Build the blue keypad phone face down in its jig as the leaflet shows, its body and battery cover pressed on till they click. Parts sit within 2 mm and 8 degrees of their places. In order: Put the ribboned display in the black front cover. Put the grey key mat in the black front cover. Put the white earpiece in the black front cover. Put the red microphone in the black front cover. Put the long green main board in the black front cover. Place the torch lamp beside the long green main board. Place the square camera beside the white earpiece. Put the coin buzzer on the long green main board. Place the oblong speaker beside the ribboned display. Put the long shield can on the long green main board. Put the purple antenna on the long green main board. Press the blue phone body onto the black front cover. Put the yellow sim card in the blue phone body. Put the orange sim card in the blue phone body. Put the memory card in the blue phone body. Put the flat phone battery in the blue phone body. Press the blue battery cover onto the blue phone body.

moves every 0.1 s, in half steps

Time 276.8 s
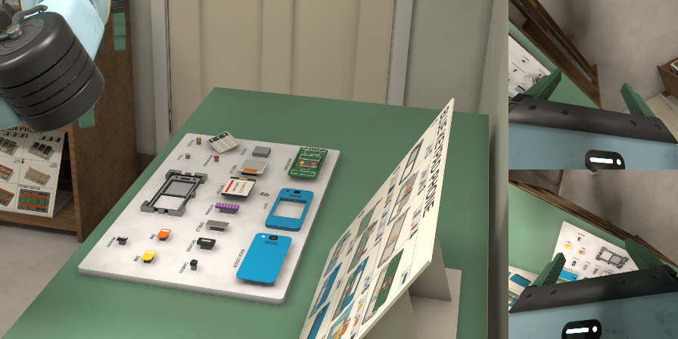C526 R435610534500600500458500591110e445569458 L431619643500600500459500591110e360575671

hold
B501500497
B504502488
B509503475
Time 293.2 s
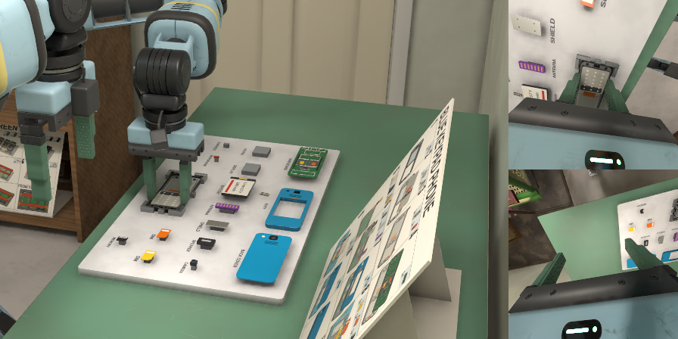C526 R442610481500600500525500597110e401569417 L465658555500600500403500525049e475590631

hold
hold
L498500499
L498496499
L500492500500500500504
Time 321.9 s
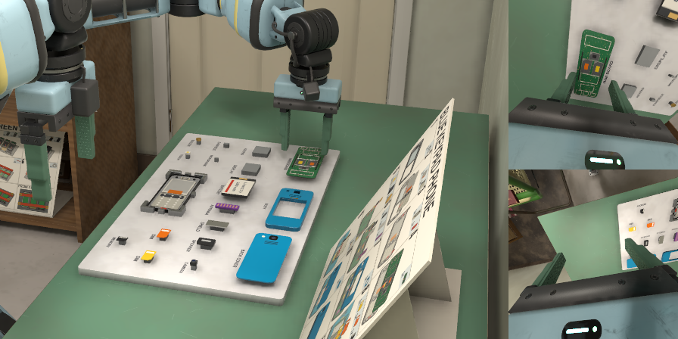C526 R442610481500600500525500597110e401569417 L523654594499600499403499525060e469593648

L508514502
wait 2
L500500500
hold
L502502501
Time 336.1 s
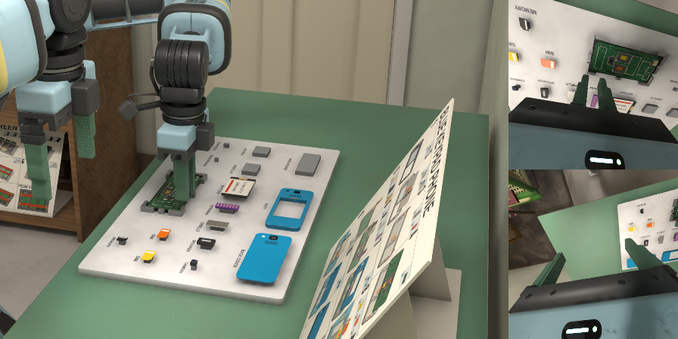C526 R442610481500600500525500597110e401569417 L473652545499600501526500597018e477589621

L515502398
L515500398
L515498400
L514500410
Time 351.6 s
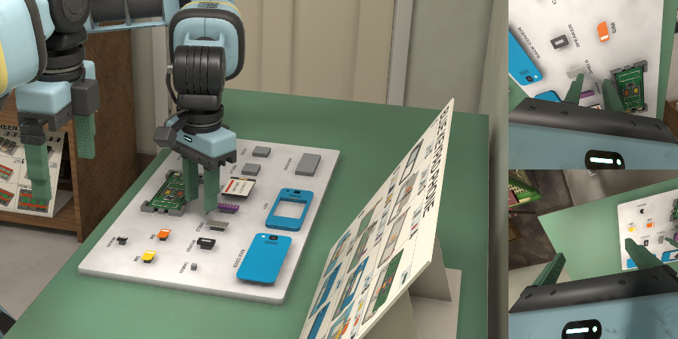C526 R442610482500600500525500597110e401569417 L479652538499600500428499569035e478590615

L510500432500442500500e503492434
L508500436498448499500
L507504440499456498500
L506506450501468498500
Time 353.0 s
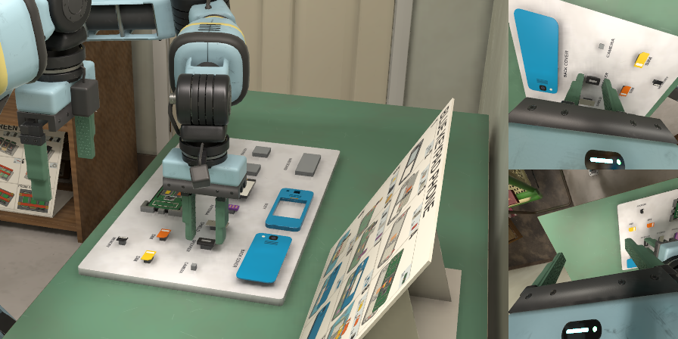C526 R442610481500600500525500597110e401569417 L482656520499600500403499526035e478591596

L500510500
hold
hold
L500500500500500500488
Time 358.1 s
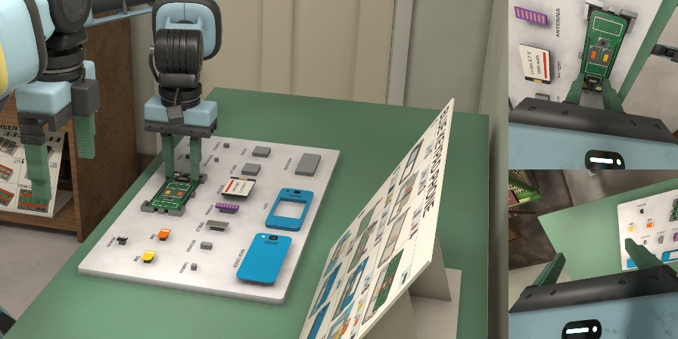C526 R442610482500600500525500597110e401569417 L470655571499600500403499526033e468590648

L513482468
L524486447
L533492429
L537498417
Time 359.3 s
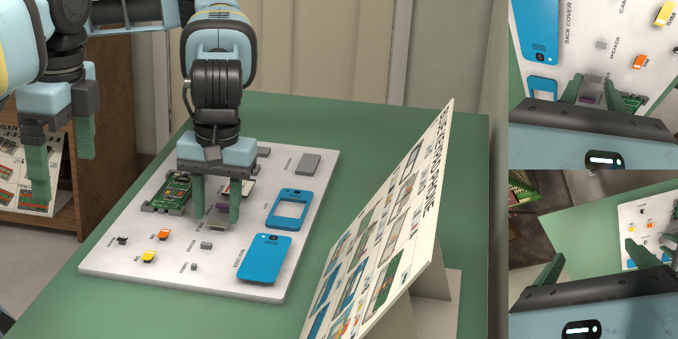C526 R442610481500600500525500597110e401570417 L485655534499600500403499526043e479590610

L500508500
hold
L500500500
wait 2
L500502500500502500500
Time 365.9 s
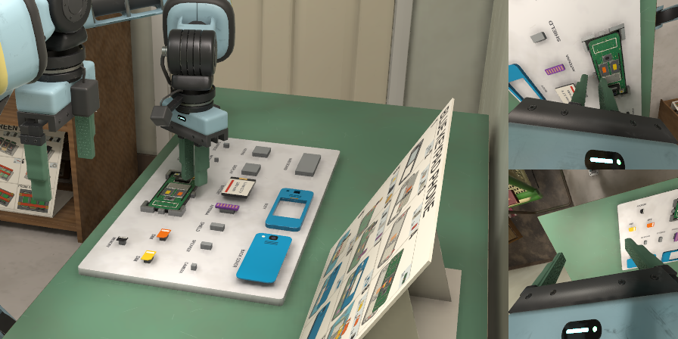C526 R442610481500600500525500597110e401570417 L476652560499600500434499575021e473588636

L528500477500564500500
L526502474500564500500
L526502474498564499500e508498473
L528502475498562499500
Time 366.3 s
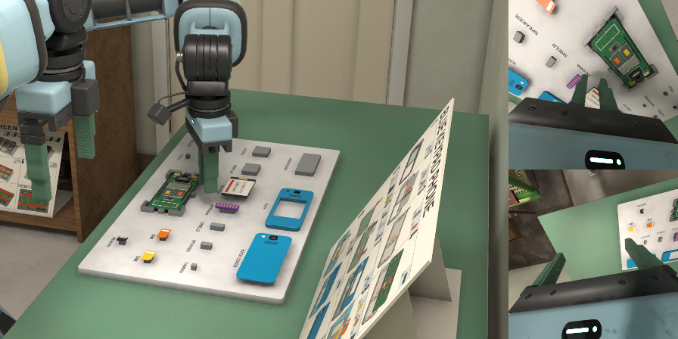C526 R442610481500600500525500597110e401569417 L482652554499600500477500597021e475589631

L528502477501558498500
L525504478501552498500
L523506480500542500500
L518508482500532500500
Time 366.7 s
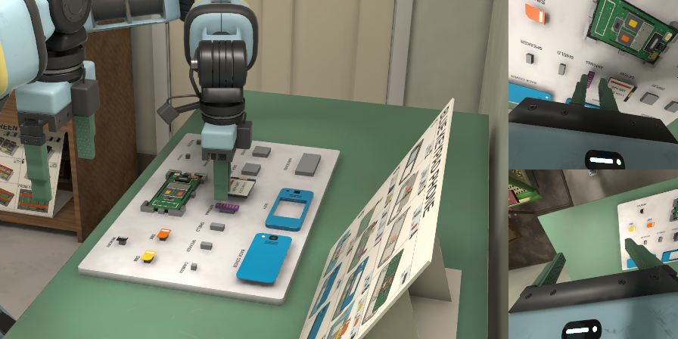C526 R442610481500600500525500597110e401569417 L487653549499600500516500599021e477591625

L512512489500522500500
L506514495500510500500
L500508500500504500500
L500502500
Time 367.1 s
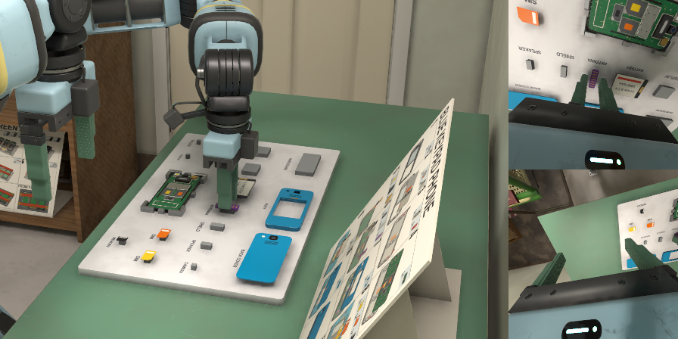C526 R442610481500600500525500597110e401569417 L489655548499600500526500596021e477592623

hold
hold
L500504500
L500506500500498500500
L500508500
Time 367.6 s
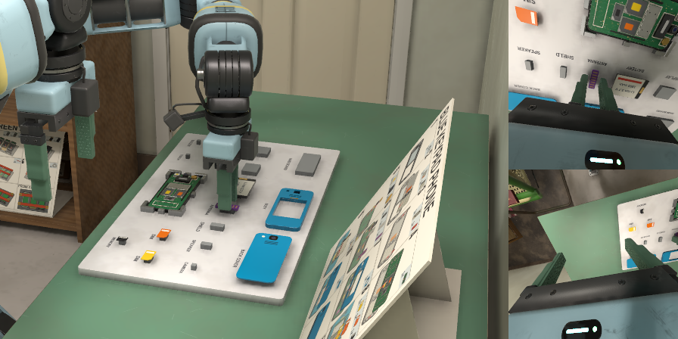C526 R442610481500600500525500597110e401569417 L489656548499600500526500597021e477592623

L500506500
L500504500
hold
L500500500500500500488
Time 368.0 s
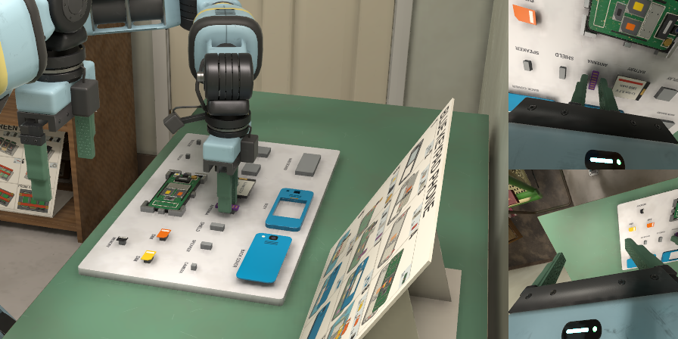C526 R442610481500600500525500597110e401569417 L489657548499600500526500597021e477593623

L500500500
hold
hold
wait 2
L500490500
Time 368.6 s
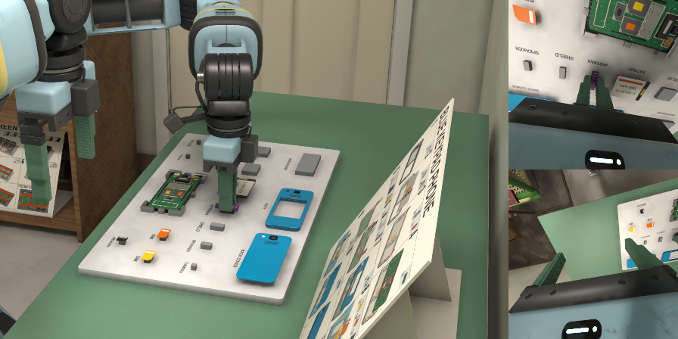C526 R442610481500600500525500597110e401569417 L489657548499600500526500597011e477593623

L496480501
L476476503
L452478507
L433486509e495482517
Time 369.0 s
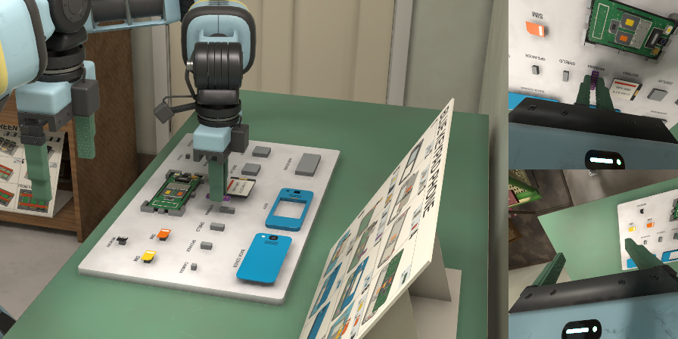C526 R442610481500600500525500597110e401569417 L484652548499600500526500597011e477591625

L422494510
L426502510
L438508507
L455516505499502502500
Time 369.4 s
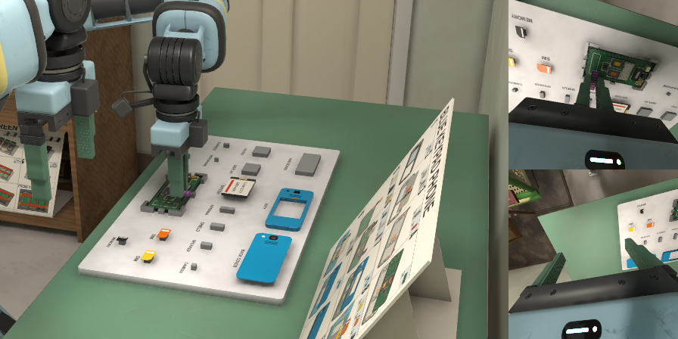C526 R442610481500600500525500597110e401569417 L468652551499600500526500597011e476589627

L470520504
L485520502
L496514501
L500508500
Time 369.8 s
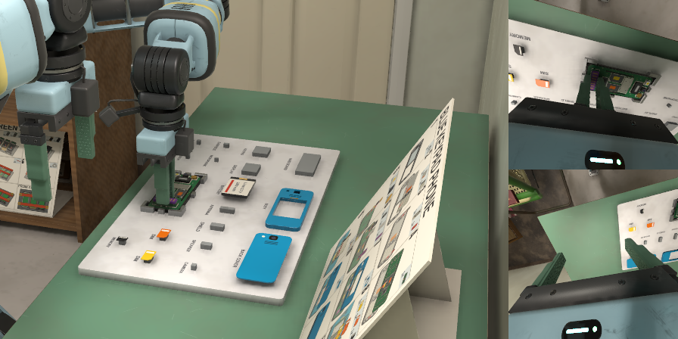C526 R442610481500600500525500597110e401569417 L464656551499600500526501596011e476592627

hold
hold
hold
L500502500
L500506500
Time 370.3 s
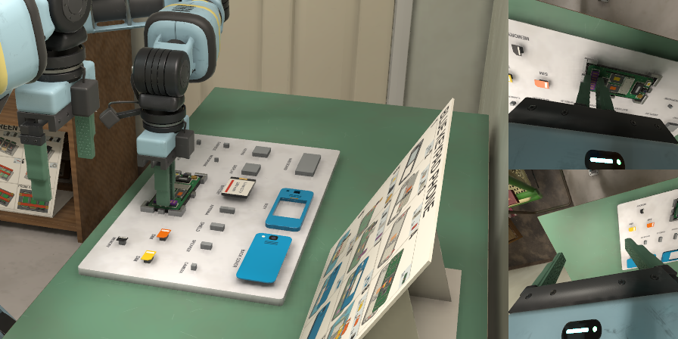C526 R442610481500600500525500597110e401569417 L464657551499600500526501596011e476592627

L500506500
hold
L500502500
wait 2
L500500500500500500504
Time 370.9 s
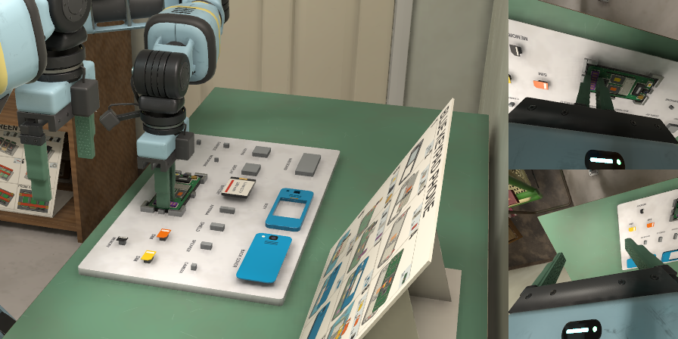C526 R442610481500600500525500597110e401569417 L464658551499600500526501596011e477592627

hold
hold
hold
L500498500
L500494500
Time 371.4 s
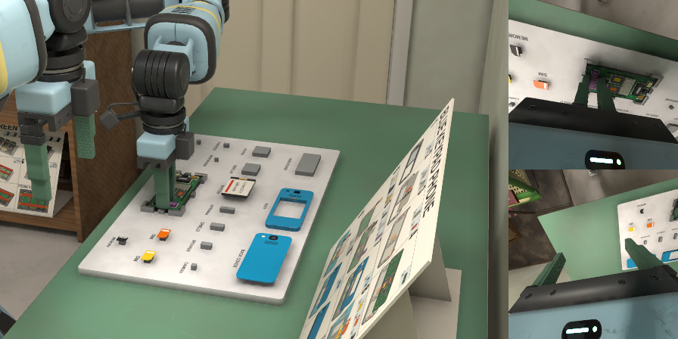C526 R442610481500600500525500597110e401569417 L464657551499600500526501596015e477592627

L500492500500500500504
L500490500
hold
hold
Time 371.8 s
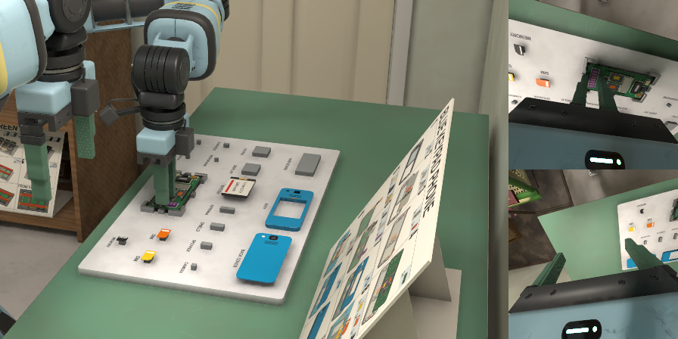C526 R442610481500600500525500597110e401569417 L464656551499600500526500596019e476591627

L500500500
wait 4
L506490500500494500500
L519480499500484500540
L540482499500468500540e498484501
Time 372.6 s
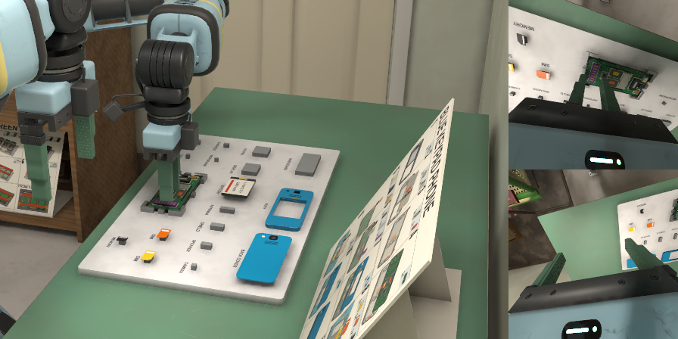C526 R442610481500600500525500597110e401569417 L467653551499600500518500598033e476590627

L559488498500454500539
L567494499500444500500
L567498499500438500500
L565500498501436498500
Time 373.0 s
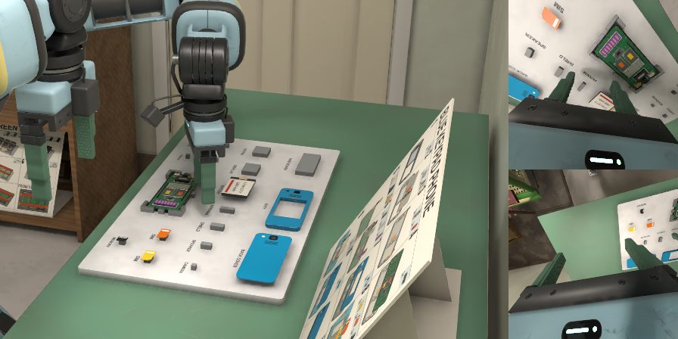C526 R442610481500600500525500597110e401569417 L481652550498600500474500597065e476589627

L563500498501436498500
L563500498500436500500e501494488
Re500500500 L561500499500438500500
L561500497501438498500
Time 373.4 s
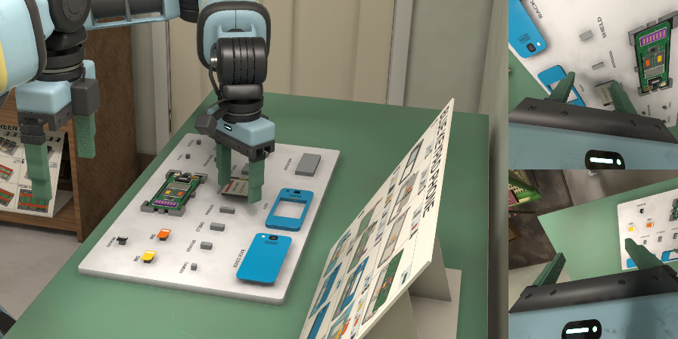C526 R442611481500600500525500597110e401569417 L495653550498600500432499573065e477589625

L563502500500438500500e503498482
L563496498499442498500e504494478
L559504498501448498500e505502476
L552508499500458500500
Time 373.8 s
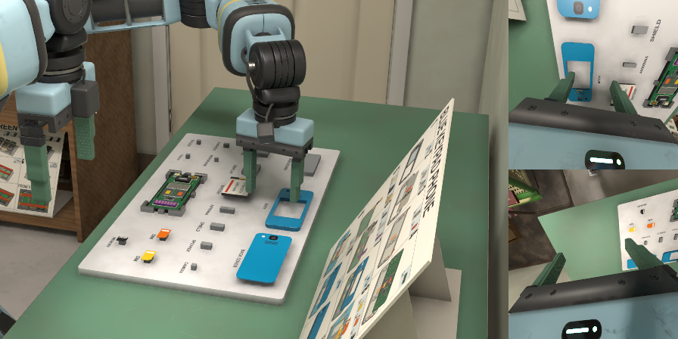C526 R442610481500600500525500597110e401570417 L509652549499600500408499538065e478590620

L547504497500468500500
L527516500500480500500
L513516500501490498500
L504510501
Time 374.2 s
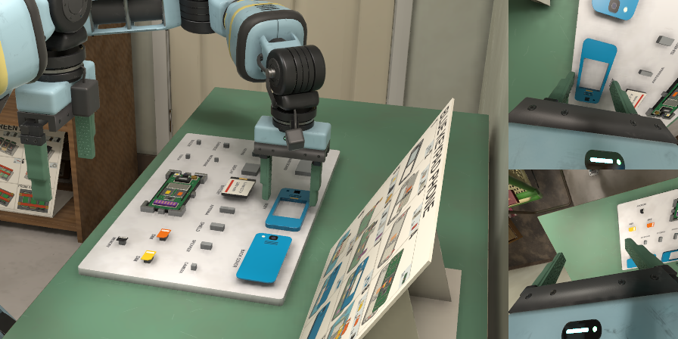C526 R442610481500600500525500597110e401569417 L514655549499600500403499525065e478591617

hold
hold
L502508501
L502514501
L502514501
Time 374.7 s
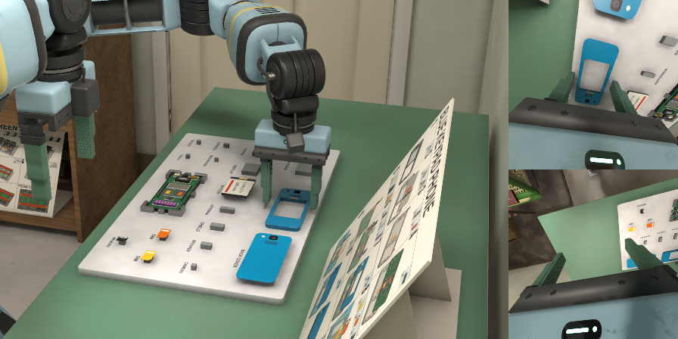C526 R442610481500600500525500597110e401569417 L514657549499600500403499526065e478592617

L500510500
L500508500
L500506500
hold
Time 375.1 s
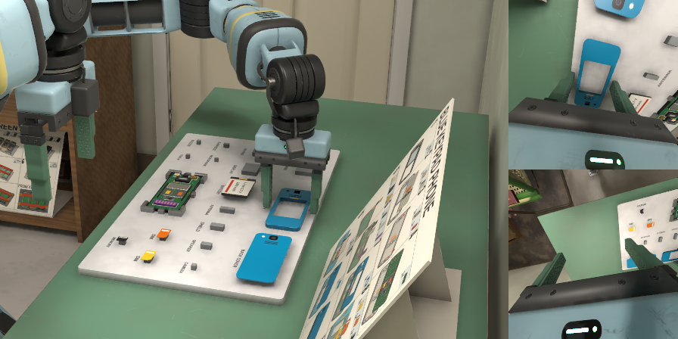C526 R442610481500600500525500597110e401569417 L514659549499600500403499526065e478593617

hold
L500500500500500500488
hold
hold
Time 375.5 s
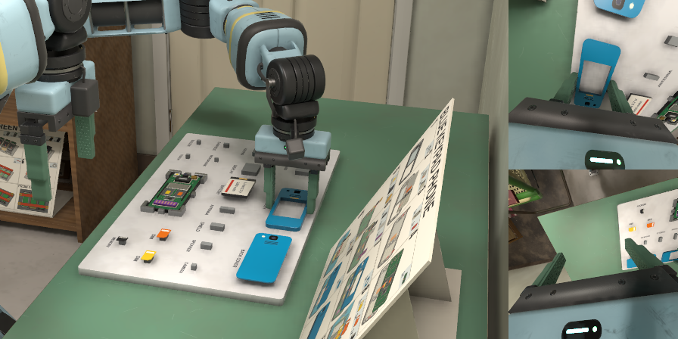C526 R442610481500600500525500597110e401569417 L514659549499600500403499526055e478593617

hold
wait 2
L500488500500500500490
L496476501500500500490
L479468506500500500490
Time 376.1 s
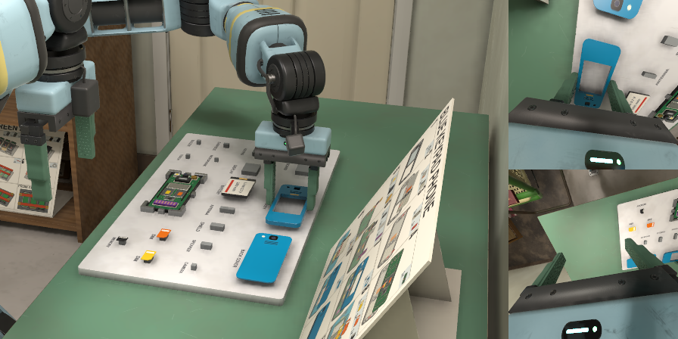C526 R442610481500600500525500597110e401569417 L514656549499600500403499526055e478592617

L457466512
L432476518
L414490523
L407498525499500502500e487488552
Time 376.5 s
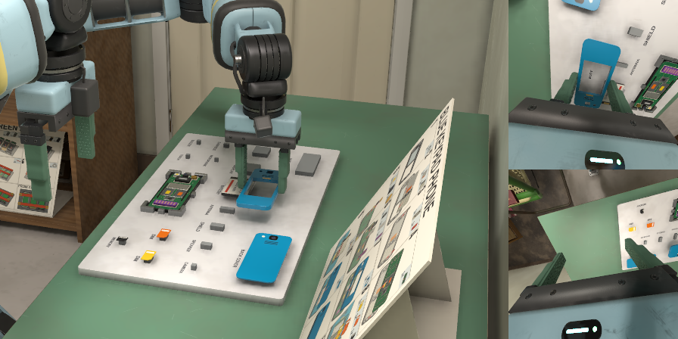C526 R442610481500600500525500597110e401569417 L500651553500600500403500526055e476589626

L407500527e484486547
L407500527
L412500524
L419506522
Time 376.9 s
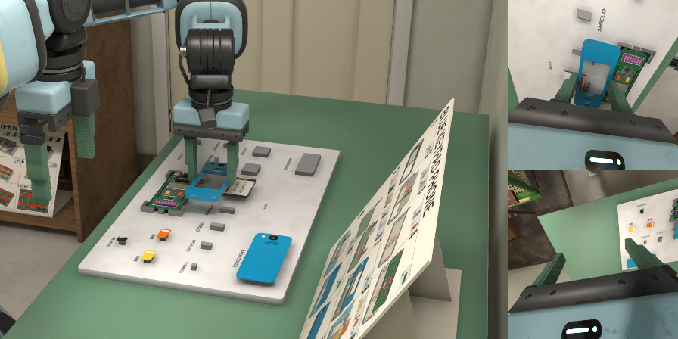C526 R442610482500600500525500597110e401569417 L480651559499600499403500526055e473587636

L432506520
L446512513
L462516510
L479518506
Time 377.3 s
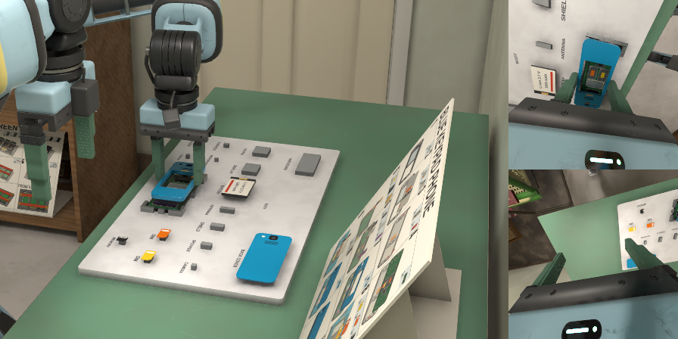C526 R442610481500600500525500597110e401569417 L468653563499600499403499526055e472588639

L493516502
L498510499
hold
L500500500
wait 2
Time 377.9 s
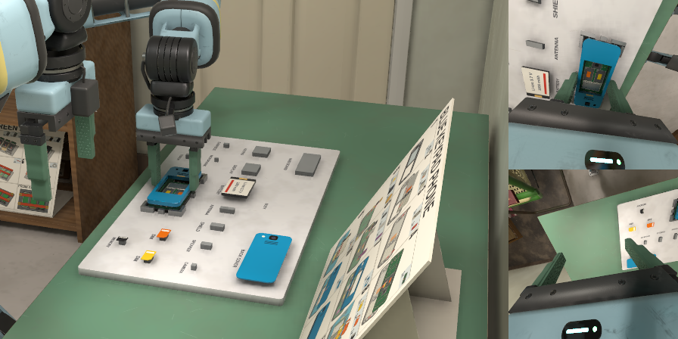C526 R442610481500600500525500597110e401569417 L467656563499600500403499526055e472590639

L500504500e500494500
L500508500
L500506500
L500504500
